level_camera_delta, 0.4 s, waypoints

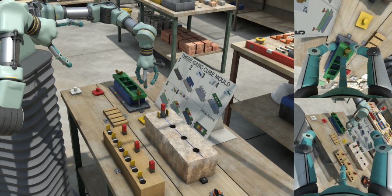R -279 364 1041, 38 58 72, 89 -2 -45, 142, tips 0 -82 147, 71 41 147, -71 41 147. L 0 682 1374, 0 100 0, -14 0 -99, 41, tips 0 28 147, 25 -14 147, -25 -14 146. Base. Camera 831, 0 49 87, 100 0 0

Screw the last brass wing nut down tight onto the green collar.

R500500500 L490495502500411500501t500500500i501500500m500500500 B500500500
